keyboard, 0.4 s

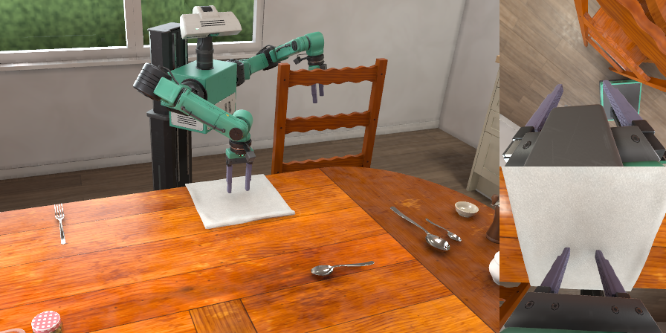R -7 773 1394, -1 100 2, -95 0 -32, 50. L 309 635 1946, 17 98 -3, -41 5 -91, 80. Camera 1552, 2 45 90, 100 -4 0

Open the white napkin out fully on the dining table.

R> d22 f2 w59 i5 j1 x2
